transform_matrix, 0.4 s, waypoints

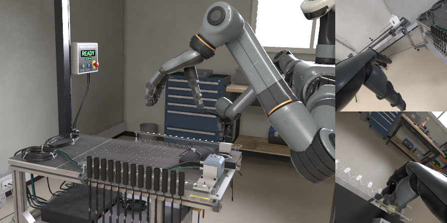R 395 -572 55, 2 -1 -100, -14 -99 1, 21, tips 17 26 124, 25 65 125, 6 63 124, -14 42 57. L 462 393 414, 0 0 -100, -100 0 0, 96, tips 17 13 122, 29 -106 123, 6 -107 125, -18 -107 121. Base. Camera 299 1212 570, 21 -95 -21, -97 -22 3
right matrix: 0.990 -0.140 0.017 0.395 -0.139 -0.990 -0.013 -0.572 0.018 0.011 -1.000 0.055; gripper: 0.021; thumb: 0.017 0.026 0.124; index: 0.025 0.065 0.125; middle: 0.006 0.063 0.124; ring: -0.014 0.042 0.057
left matrix: 0.000 -1.000 -0.001 0.462 -1.000 0.000 0.000 0.393 0.000 0.001 -1.000 0.414; gripper: 0.096; thumb: 0.017 0.013 0.122; index: 0.029 -0.106 0.123; middle: 0.006 -0.107 0.125; ring: -0.018 -0.107 0.121
base: 0.000 0.000 0.000

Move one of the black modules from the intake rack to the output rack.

right matrix: 0.997 -0.079 -0.015 0.399 -0.079 -0.997 0.025 -0.560 -0.017 -0.023 -1.000 0.102; gripper: 0.041; thumb: 0.017 0.015 0.124; index: 0.026 0.077 0.125; middle: 0.006 0.076 0.124; ring: -0.014 0.041 0.062
left matrix: 0.000 -1.000 0.000 0.462 -1.000 0.000 0.000 0.393 0.000 0.000 -1.000 0.414
